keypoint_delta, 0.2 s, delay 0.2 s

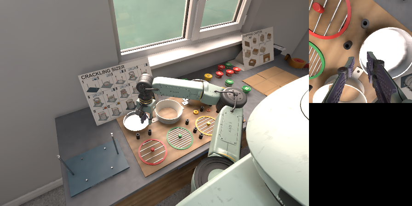R -39 658 559, 0 100 0, -89 0 47, 28. Base. Camera 736, 0 69 73, 100 0 0

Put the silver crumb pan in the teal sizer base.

R500506500 B500500500
